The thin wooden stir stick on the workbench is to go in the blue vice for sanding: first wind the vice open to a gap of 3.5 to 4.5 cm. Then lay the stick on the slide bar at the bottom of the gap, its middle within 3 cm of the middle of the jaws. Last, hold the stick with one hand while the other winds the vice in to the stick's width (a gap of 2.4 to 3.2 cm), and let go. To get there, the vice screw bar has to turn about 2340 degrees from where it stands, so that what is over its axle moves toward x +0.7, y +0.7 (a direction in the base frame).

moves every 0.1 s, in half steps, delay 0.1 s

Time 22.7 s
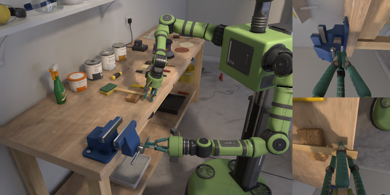C531 R500667531476597511597523513034e527584587 L496668435401500511505587550001e622662430

R488430449500474500500 L502500499
R481424424500464500500
R477428416500458500500
R477438416500456500500
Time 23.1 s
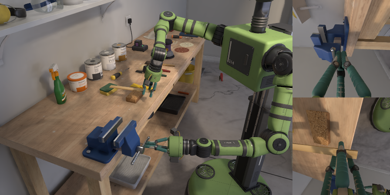C531 R497655522475597507593522528034e526579584 L496668435401500511505587550001e622662430

R478452420500456500500
R478464423500456500500e492484448
R479474425500456500500e493488449
R480480426498456501500
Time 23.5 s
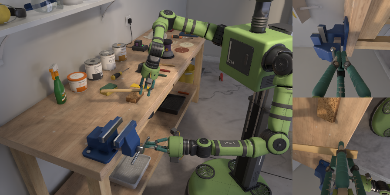C531 R494647507474597500583522552034e524575575 L496668435401500511505587550001e622662430

R483484430498456501500
R482488432498456501500
R482490432500456500500
R482490432500456500500
